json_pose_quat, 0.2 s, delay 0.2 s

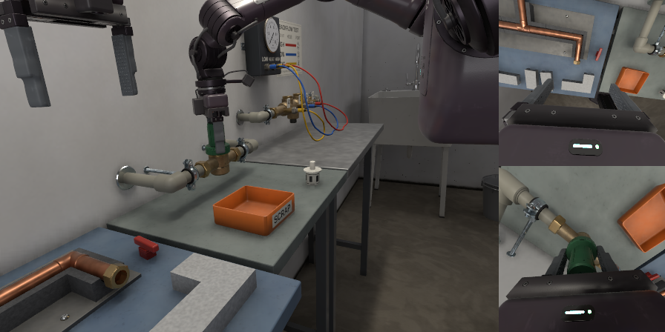R 561 -4 115, 0 0 -100, -68 73 0, 57. L 495 364 270, 0 0 -100, 0 -100 0, 110. Base. Camera 164 627 278, 43 -86 -28, -90 -43 -7
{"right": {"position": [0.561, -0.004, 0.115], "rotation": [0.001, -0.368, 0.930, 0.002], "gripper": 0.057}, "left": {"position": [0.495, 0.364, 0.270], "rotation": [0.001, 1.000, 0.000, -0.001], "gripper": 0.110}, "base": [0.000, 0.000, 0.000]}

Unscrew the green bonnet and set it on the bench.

{"right": {"position": [0.560, -0.004, 0.114], "rotation": [-0.001, -0.722, 0.692, 0.001], "gripper": 0.043}}
